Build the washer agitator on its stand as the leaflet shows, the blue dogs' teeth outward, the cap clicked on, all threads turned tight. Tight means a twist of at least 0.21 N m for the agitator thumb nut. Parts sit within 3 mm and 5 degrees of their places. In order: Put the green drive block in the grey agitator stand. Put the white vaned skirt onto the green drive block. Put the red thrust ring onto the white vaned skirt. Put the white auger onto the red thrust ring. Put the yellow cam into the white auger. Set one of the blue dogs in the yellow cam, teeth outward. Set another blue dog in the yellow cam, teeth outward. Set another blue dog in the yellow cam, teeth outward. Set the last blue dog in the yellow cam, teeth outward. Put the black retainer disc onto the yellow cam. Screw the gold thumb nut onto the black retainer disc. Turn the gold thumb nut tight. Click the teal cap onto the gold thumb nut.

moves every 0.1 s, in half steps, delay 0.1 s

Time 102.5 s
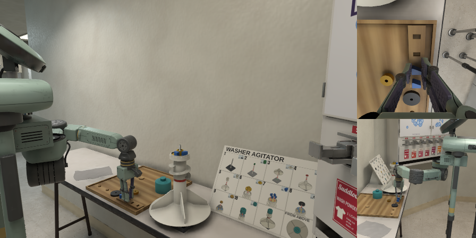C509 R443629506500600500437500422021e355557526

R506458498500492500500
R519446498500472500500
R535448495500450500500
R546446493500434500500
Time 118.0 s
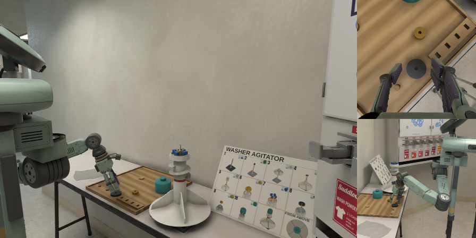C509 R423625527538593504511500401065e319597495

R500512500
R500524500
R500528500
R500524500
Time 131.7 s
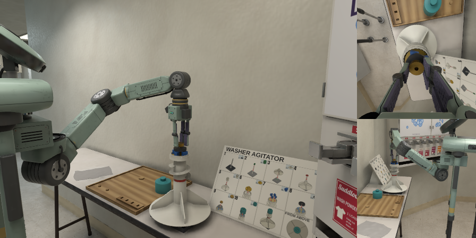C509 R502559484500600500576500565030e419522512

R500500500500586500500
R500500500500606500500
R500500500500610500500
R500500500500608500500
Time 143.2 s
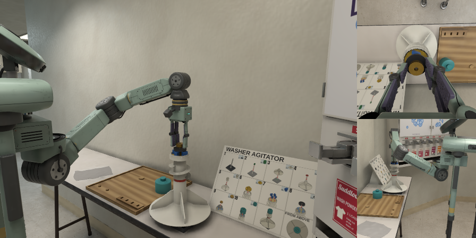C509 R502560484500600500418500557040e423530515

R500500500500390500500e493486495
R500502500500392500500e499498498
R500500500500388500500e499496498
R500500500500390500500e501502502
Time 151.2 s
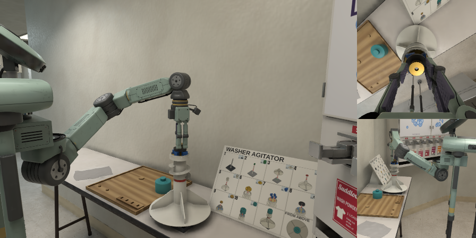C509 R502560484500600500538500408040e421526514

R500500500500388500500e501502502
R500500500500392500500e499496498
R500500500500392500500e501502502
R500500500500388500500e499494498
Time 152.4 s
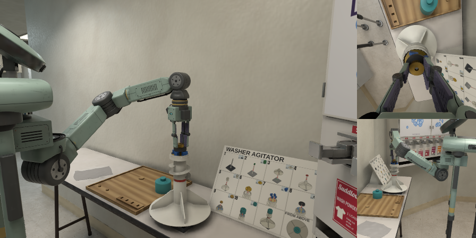C509 R502560484500600500581500559030e420524513

R500502500500612500500
R500502500500612500500
R500502500500612500500e522540511
R500502500500616500500e516530507
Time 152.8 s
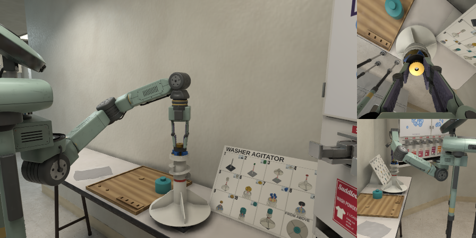C509 R502560484500600500597500476030e423531516

R500502500500614500500e507510502
R500502500500612500500
R500502500500612500500e500500500
R500502500500612500500
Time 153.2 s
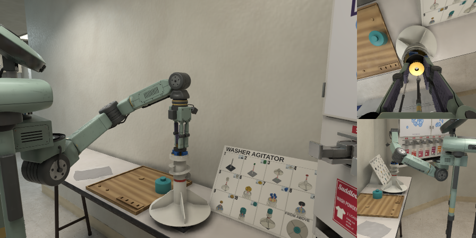C509 R502560484500600500550500413030e426535517

R500502500500612500500e496492498
R500502500501612502500
R500502500501614502500e499496498
R498502501500612500500e500500500
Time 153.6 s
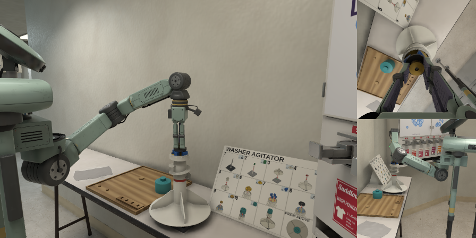C509 R502560484500600500481500402030e426535517

R498502501500610500500e501504502
R498502501500612500500e500500500
R498502501501610502500e499496498
R498502501501612502500e499496498
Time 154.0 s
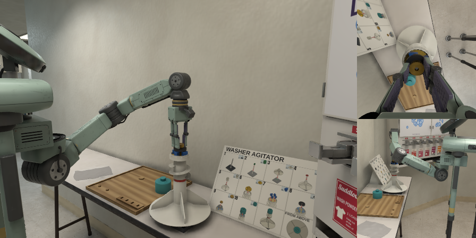C509 R502560484500600500411500453030e426535517

R498502501500614500500
R498502501500612500500e498500501
R498502501500612500500
R498502501500610500500e497496500
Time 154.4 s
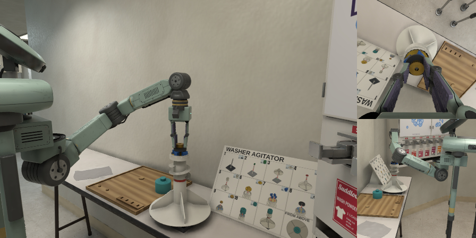C509 R502560484500600500405500533030e426535517

R498502501500612500500e500500500
R498502501500614500500e496492498
R500502503500610500500e500500500
R500502503500612500500
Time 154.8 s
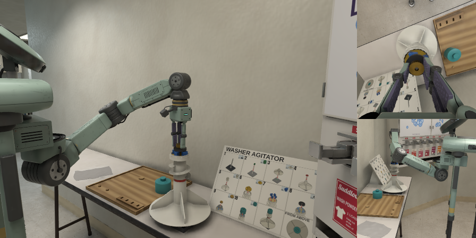C509 R502560484500600500458500591030e426535517

R500502503500606500500
R500502503500576500500
R501502502500534500500
hold
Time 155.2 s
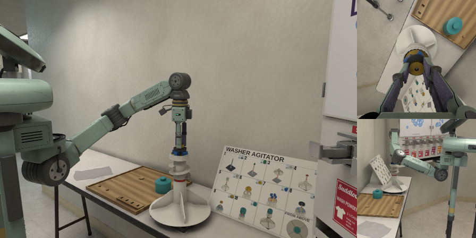C509 R502560484500600500520500598030e428538517

R501502502500500500500
R500500500
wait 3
R500500500500500500510
hold
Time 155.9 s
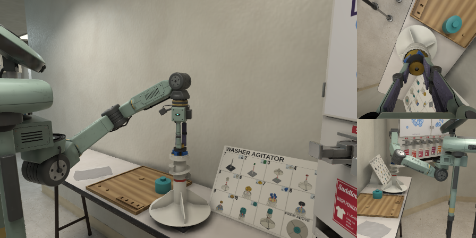C509 R502560484500600500520500598030e428539517

hold
hold
hold
R501500502500472500500
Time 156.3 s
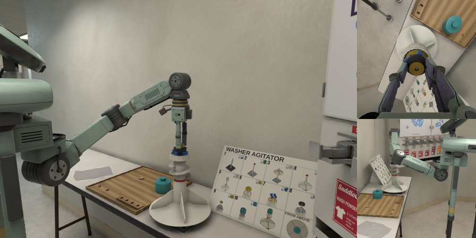C509 R502560484500600500521500598040e428539517

R501500502500428500500
R500500500500398500500
R498500501500390500500
R500500500500390500500
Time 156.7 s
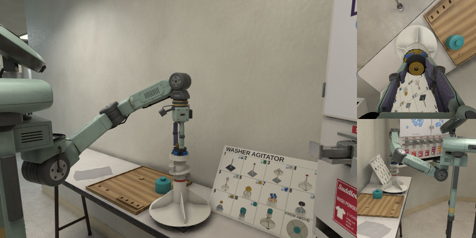C509 R502560484500600500468500595040e426536517

R500500500500392500500
R500500500500388500500
R500500500500390500500e479460486
R500500500500390500500e489480493
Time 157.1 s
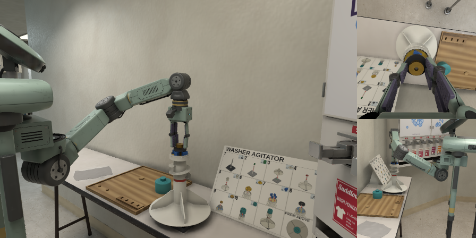C509 R502560484500600500410500544040e423529515

R500500500500390500500e496494498
R500502500500390500500e503506503
R500500500500390500500e497498500
R500500500500390500500e500502500
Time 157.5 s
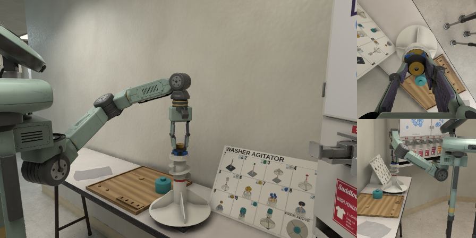C509 R502560484500600500406500467040e421526514

R500498500502390499500e499496498
R500500500500390500500e501502502
R500500500500390500500e503506503
R500500500500390500500e501504502
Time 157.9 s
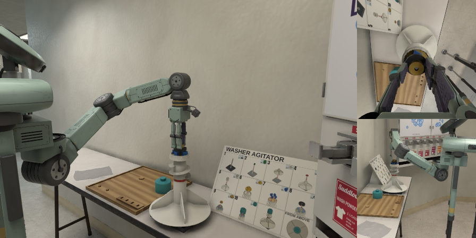C509 R502560484500600500457500410040e421526514

R500500500500388500500e500500500
R500500500500390500500e499498498
R500500500500390500500e500500500
R500500500500390500500e499496498
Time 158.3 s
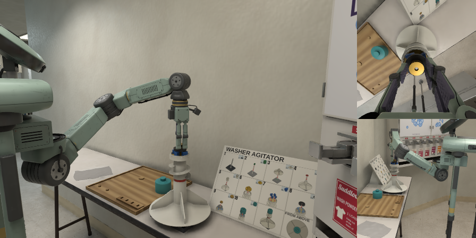C509 R502560484500600500535500406040e421527514

R500500500500390500500e500498500
R500500500500388500500e499498498
R500500500500388500500e504506502
R500500500500390500500e500500500
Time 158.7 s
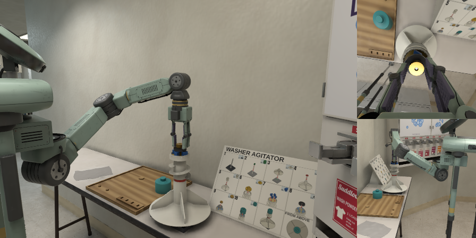C509 R502560484500600500592500460040e421526514

R500500500500392500500e501502502
R500500500500392500500e497494497
R500500500500388500479
R500500500500410500500
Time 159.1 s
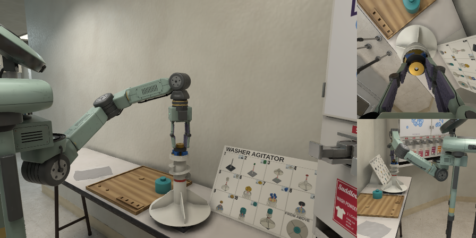C509 R502560484500600500593500537040e421526514

R500498500500448500500
R500500500500504500500
R501500502500564500500e513528513
R501500502500600500500
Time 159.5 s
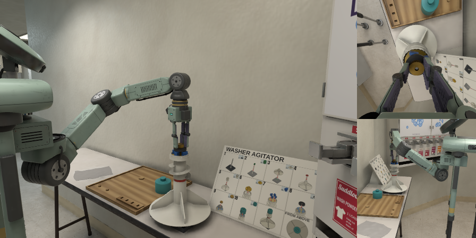C509 R502560484500600500583500556030e419522512

R501500502500610500500
R500500500500614500500
R500500500500614500500
R500500500500616500500
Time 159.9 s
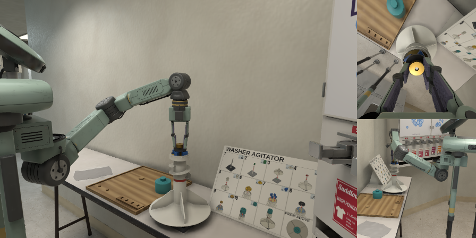C509 R502560484500600500598500480030e423530515

R500500500500610500500e513524507
R500500500500610500500e505510503
R500500500500612500500
R500500500500614500500e500500500
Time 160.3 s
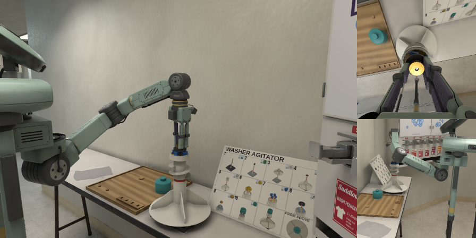C509 R502560484500600500554500416029e425535517

R500500500500614500500
R500500500500614500500e499494498
R500500500500614500500
R500500500500614500500e496492498
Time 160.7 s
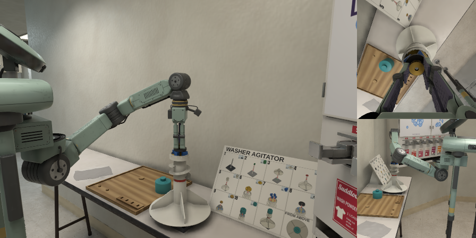C509 R502560484500600500476500403029e426536517

R500500500501610502500
R500500500501612502500e499496498
R500500500500614500500e499498498
R500500500500612500500e496494498
